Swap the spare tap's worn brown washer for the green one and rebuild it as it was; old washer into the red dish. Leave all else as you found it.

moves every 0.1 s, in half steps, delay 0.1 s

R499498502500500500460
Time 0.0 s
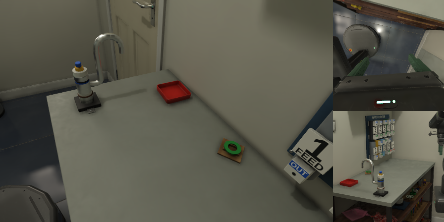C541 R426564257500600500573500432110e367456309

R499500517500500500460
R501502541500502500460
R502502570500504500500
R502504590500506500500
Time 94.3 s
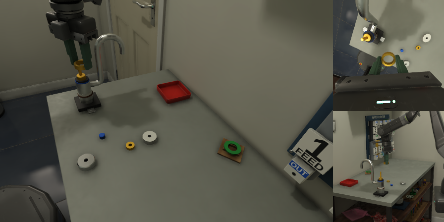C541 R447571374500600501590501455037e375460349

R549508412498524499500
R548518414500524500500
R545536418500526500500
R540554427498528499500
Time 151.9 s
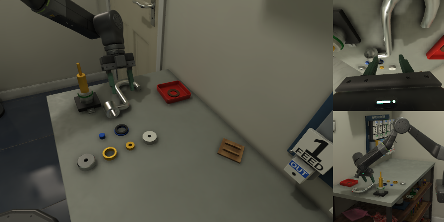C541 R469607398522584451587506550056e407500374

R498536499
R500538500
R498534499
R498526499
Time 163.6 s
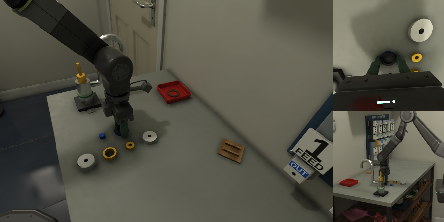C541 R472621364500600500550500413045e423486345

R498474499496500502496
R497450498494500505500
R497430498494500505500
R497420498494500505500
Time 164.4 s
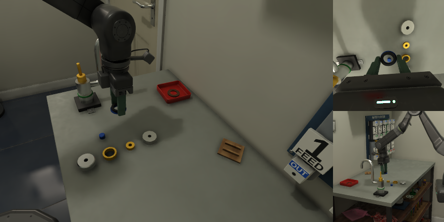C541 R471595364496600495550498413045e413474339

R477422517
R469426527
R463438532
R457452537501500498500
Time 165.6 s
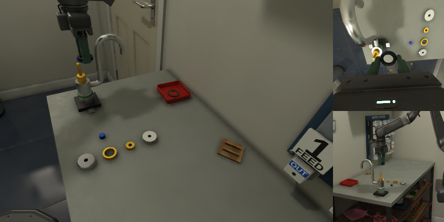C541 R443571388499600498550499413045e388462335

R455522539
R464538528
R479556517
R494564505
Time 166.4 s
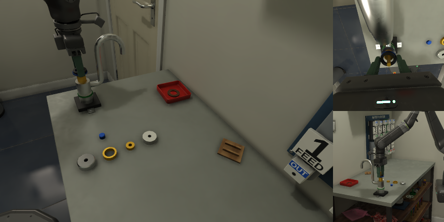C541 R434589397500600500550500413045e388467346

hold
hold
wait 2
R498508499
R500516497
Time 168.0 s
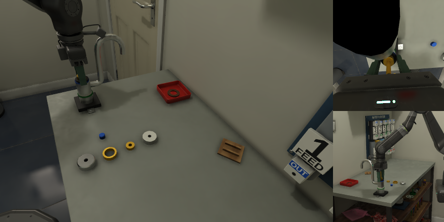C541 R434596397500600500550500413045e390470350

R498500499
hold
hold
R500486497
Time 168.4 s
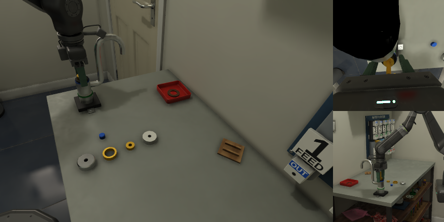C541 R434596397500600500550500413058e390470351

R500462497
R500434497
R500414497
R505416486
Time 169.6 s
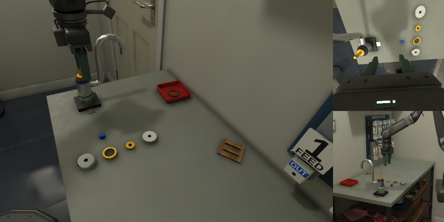C541 R450575370500600500550500413058e390459328

R548516411
R547532415
R544550423
R534570438
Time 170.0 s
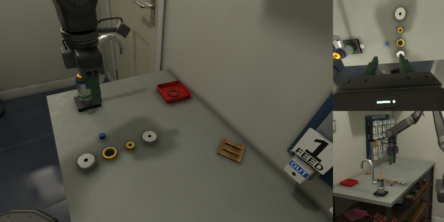C541 R461579351500600500550501413058e396460323

R525586454
R516594469
R506596485
R502584494
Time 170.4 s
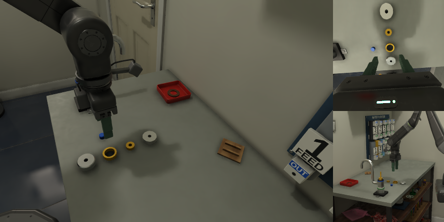C541 R467597340499600500550500413058e410467325

R500564497
R498538499
R497514500
hold
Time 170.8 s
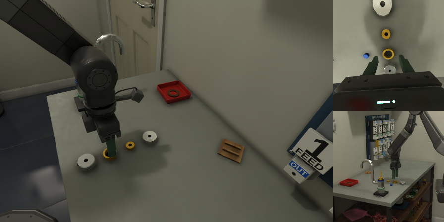C541 R468611340500600500550500413058e419474330

hold
hold
R497520500501500498492
R497540500
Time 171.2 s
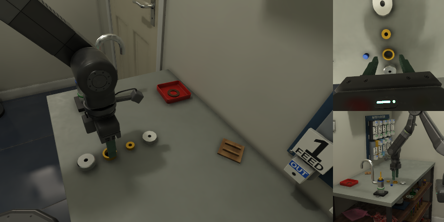C541 R468612340500600500550500413058e419475330

R498540499
R498528499
R498514499500500500500
hold
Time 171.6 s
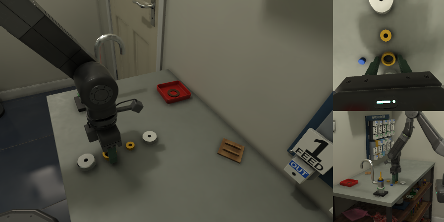C541 R468620340500600500550500413050e424479333

hold
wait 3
R497500500500500500484
hold
hold
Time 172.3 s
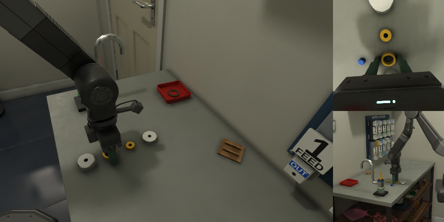C541 R467621340500600500550500413049e424480333

hold
R498484499
R498462499
R498436499500496500496
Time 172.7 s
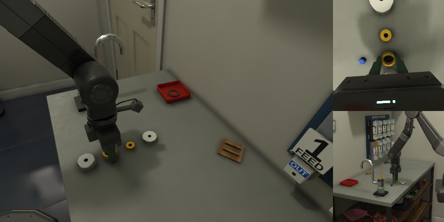C541 R468618340500600500550500413037e424479333

R498414499500488500500
R497400500500480500500
R495398504500476500500
R490400513500474500500
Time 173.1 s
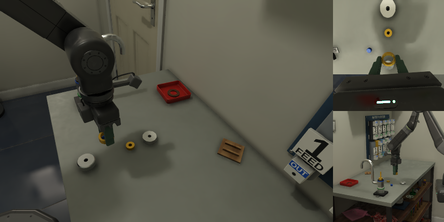C541 R467599340500600500559500419037e413469327

R486402525500472500500
R477410537500470500500
R467422553500466500500
R459440567500466500500
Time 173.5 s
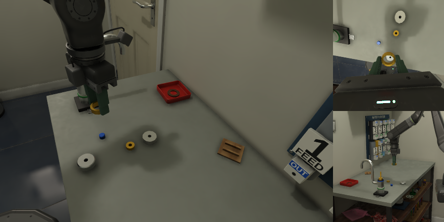C541 R464579346500600500576500434037e399461321

R454458578500466500500
R449474584500468500500
R447488586500472500500
R449496587500476500500
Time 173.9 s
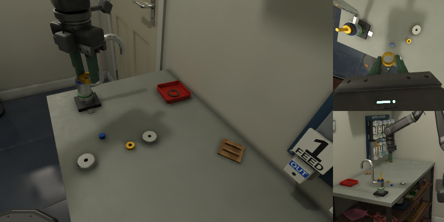C541 R453571364501600500590499455037e390458323

R448498588502476501500
R448498588502476501500
R447500586502476501500
R452506579500478500500
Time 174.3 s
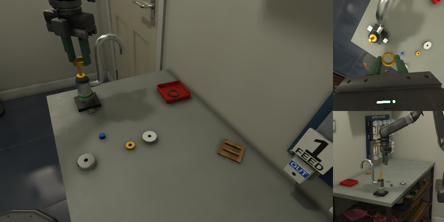C541 R442571383500600500596500473037e386459331

R459516567500480500500
R472538547502486501500
R485564524
R495572506
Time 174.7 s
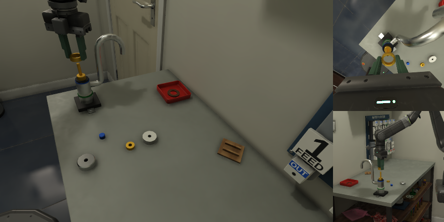C541 R435577397500600500599500485037e385463340

R498558499
R498536496
R500514497
hold
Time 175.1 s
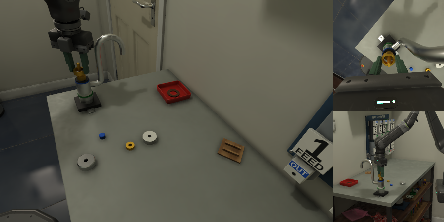C541 R434589397500600500599500485037e388467346

hold
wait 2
R500506497500500500490
R500514497
R500518497
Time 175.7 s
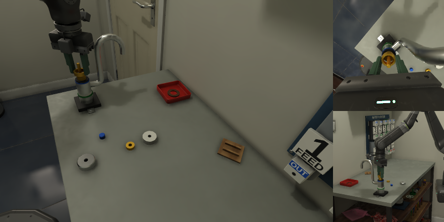C541 R434590397500600500599500485037e388467347

R498516499
R498510499
hold
R498500499
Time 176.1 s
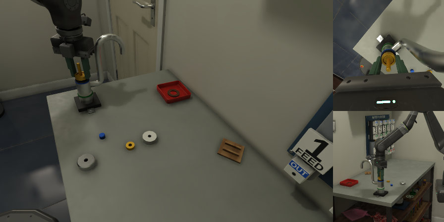C541 R434592397500600500599500485037e389469349

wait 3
R498500499501550498500
R498500499501600498500
R498500499500616500500
R498500499500618500500
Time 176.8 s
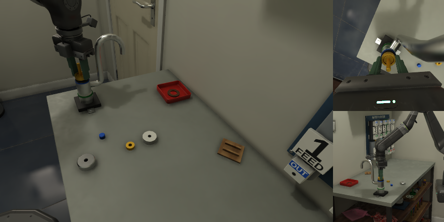C541 R434593397500600500587500450037e389469349

R498500499500618500500
R498500499500618500500
R498500499500618500500
R498500499500610500500
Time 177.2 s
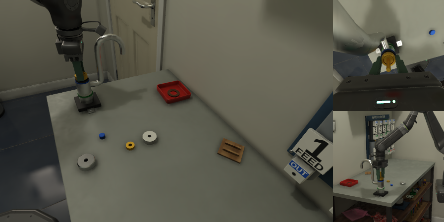C541 R434593397500600500516500401037e389469349

R498500499500570500500
hold
R497500500500504500500
hold
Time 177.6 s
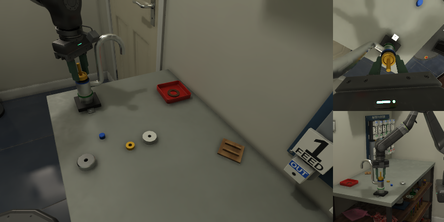C541 R434593397500600500464500407037e389469349

hold
R498498499
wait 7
R498498499500500500510
R498500499500500500509
R497500500500492500500
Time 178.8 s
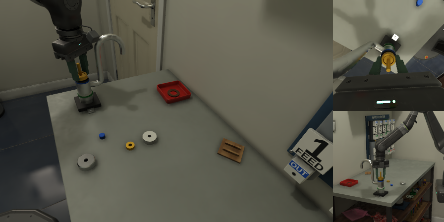C541 R434593397500600500464500407037e389469349

R497500500500450500500
R498498499500406500500
R500498497500386500500
R500498497500382500500
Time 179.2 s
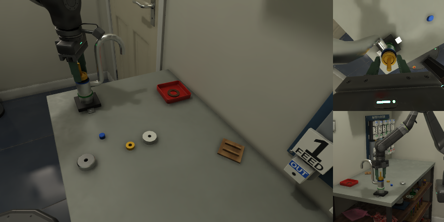C541 R434593397500600500510500401046e389469349

R500500497500382500500
R500500497500382500500
R501498498500382500500
R500498500500390500500
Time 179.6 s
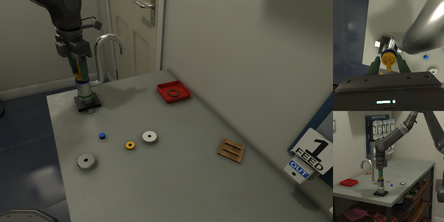C541 R434593397500600500584500446046e389469349

R498500499500430500500
hold
hold
hold
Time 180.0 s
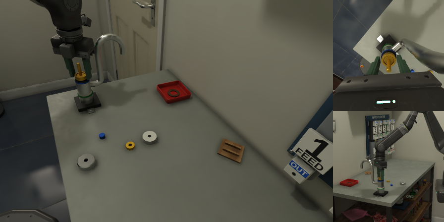C541 R434593397500600500599500485046e389469349

hold
hold
R500498497
hold
R500498497
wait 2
R500498497501500498460
R500498497501508498460
R498498499500548500460
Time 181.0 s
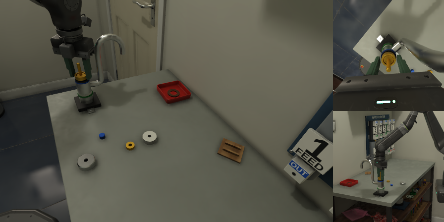C541 R434593397500600500599500484046e389469348

R500500500500594500462
R500500500500614500500
R500500500500618500500
R500500500500618500500
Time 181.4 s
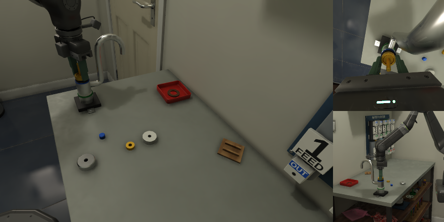C541 R434593396500600500574500433038e389469349

R500500500502618501500
R501500498501618498500
R501500498501610498500
R501500498501570498500
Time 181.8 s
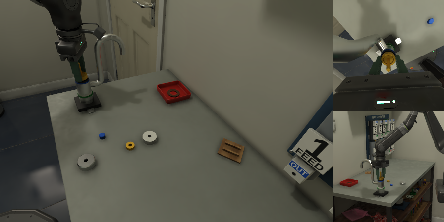C541 R434593397500600500494500400038e389469349

hold
R501500498500504500500
hold
hold
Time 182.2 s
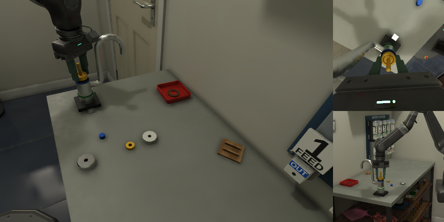C541 R434593397500600499463500407038e389469349

R501500498501498498510
R501500498501490498508
R501500498500450500500
R501500498500406500500
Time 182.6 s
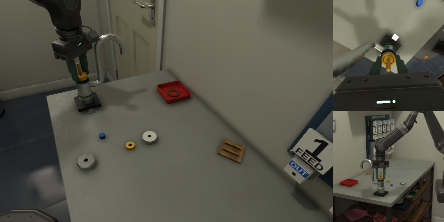C541 R434593397500600500466500406038e389469349

R500500497500384500500
R498498496500380500500
R498496499500382500500
R498498499500382500500
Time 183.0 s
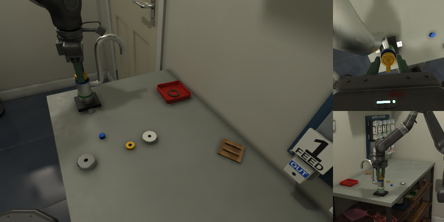C541 R434593397500600500543500410046e389469349

R498500499500382500500
R500500497500390500500
R500498497500430500500
hold
